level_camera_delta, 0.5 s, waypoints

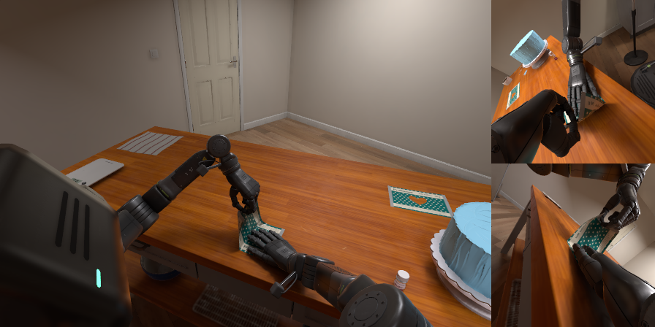R 56 665 560, -21 91 35, -51 -40 76, 30, tips 56 104 74, 27 144 96, 5 154 101, -18 145 97, -40 123 85. L -15 531 651, -5 100 3, -86 -6 51, 0, tips 18 -38 107, 20 -51 108, 6 -44 65, -10 -42 58, -22 -41 52. Camera 1513, -1 48 88, 100 2 0

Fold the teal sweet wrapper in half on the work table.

R500503499499500499497i500495506m499497503r500499500l500500500 L514497492513500522500t501495498i500504497m500501500r500500500l501501500
